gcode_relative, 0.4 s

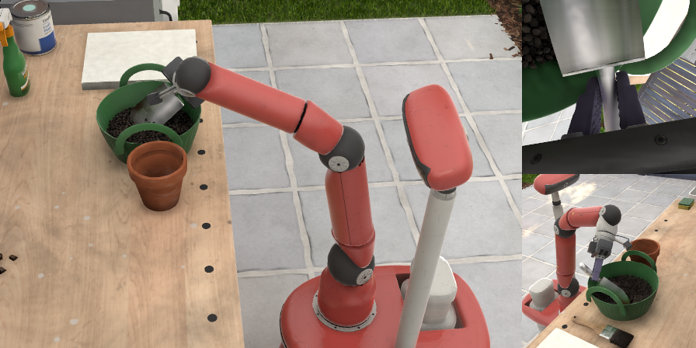R 453 -247 999, 13 -74 -66, 62 -45 64, 16. Camera 433 1193 2030, -9 -73 -67, -99 10 2

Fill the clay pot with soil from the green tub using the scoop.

G91 G1 X21.4 Y28.4 Z-24.8 A16.0 B-6.0 C0.5 S0.0
